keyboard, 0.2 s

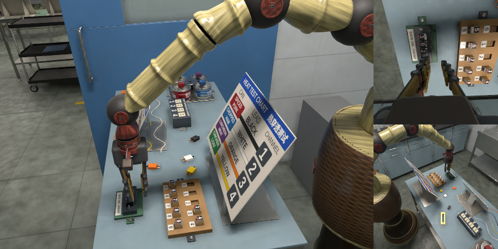R -172 625 640, 1 100 -1, 99 -1 15, 28. Base. Camera 1566, -2 52 85, 100 4 0

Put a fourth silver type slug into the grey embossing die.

> d36 s22
